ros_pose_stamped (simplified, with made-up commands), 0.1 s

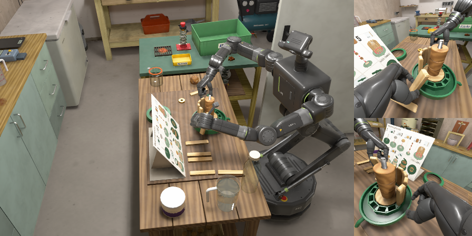R 486 -223 127, -2 42 -91, 100 6 1, 16, tips 15 25 125, 16 70 126, 6 43 74, -10 40 66, -21 39 60. L 584 -15 130, -48 -24 -84, -44 90 0, 9, tips 15 -30 124, 15 -64 125, 7 -44 64, -10 -42 58, -21 -40 53. Base. Camera 1087 1158 1286, -22 -72 -66, -95 32 -4
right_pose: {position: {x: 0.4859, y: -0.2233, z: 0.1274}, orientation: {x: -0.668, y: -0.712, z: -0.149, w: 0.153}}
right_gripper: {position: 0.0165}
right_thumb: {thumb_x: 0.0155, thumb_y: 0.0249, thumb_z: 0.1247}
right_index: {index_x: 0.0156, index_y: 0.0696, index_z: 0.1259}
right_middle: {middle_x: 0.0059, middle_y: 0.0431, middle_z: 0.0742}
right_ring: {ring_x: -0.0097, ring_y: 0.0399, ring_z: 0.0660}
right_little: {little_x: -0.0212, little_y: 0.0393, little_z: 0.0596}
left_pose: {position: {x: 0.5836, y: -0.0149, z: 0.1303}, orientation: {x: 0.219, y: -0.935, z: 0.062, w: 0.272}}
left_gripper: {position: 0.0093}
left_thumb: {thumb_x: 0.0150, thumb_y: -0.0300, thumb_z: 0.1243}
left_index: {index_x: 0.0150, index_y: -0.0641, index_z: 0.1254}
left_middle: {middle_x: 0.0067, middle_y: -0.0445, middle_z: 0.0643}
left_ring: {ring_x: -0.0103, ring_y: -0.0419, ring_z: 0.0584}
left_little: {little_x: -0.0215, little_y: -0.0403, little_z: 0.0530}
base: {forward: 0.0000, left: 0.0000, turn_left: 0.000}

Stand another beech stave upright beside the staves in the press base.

right_pose: {position: {x: 0.4860, y: -0.2234, z: 0.1273}, orientation: {x: -0.668, y: -0.712, z: -0.150, w: 0.153}}
right_gripper: {position: 0.0163}
right_thumb: {thumb_x: 0.0156, thumb_y: 0.0247, thumb_z: 0.1247}
right_index: {index_x: 0.0152, index_y: 0.0697, index_z: 0.1260}
right_middle: {middle_x: 0.0058, middle_y: 0.0435, middle_z: 0.0738}
right_ring: {ring_x: -0.0097, ring_y: 0.0398, ring_z: 0.0660}
right_little: {little_x: -0.0216, little_y: 0.0386, little_z: 0.0594}
left_pose: {position: {x: 0.5756, y: -0.0231, z: 0.1389}, orientation: {x: 0.256, y: -0.901, z: 0.097, w: 0.337}}
left_gripper: {position: 0.0000}
left_thumb: {thumb_x: 0.0158, thumb_y: -0.0375, thumb_z: 0.1224}
left_index: {index_x: 0.0161, index_y: -0.0566, index_z: 0.1234}
left_middle: {middle_x: 0.0067, middle_y: -0.0446, middle_z: 0.0644}
left_ring: {ring_x: -0.0105, ring_y: -0.0422, ring_z: 0.0584}
left_little: {little_x: -0.0209, little_y: -0.0400, little_z: 0.0529}
